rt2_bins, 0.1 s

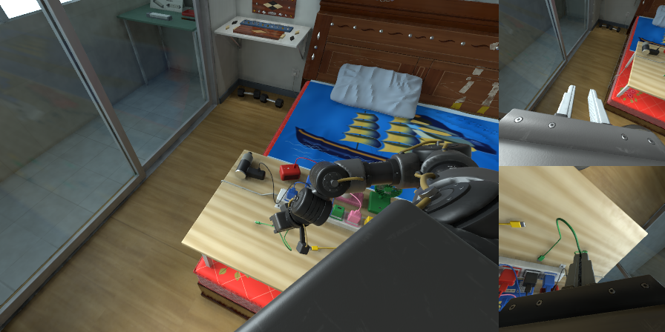R 357 -330 912, 34 9 -94, 25 95 18, 2. L 573 327 1147, 65 -44 -62, -66 -72 -19, 25. Base. Head -35 48. Camera 114 -46 1601, 55 -38 -74, -57 -82 0

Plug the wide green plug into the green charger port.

0 120 131 116 124 129 126 255 128 128 128 128 128 128 196 128 128 128 128 128
